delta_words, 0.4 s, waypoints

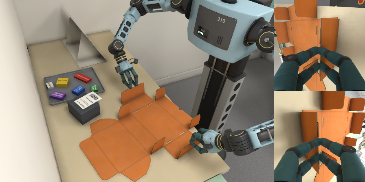R 5 772 955, 43 70 -57, 42 -71 -57, 0, tips 18 -3 129, 19 7 130, -19 5 130, -19 -5 129. L 272 770 596, -42 71 57, 42 71 -56, 0, tips 19 3 130, 19 -7 131, -19 -4 130, -19 6 130. Base. Camera 858, 2 65 76, 100 -3 0

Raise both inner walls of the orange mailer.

R left 1 down 1 tipaway 0t500502499i500496497m500498497r500502497 L down 1 away 1t500490494i500516490m500513491r500485490 B500500500
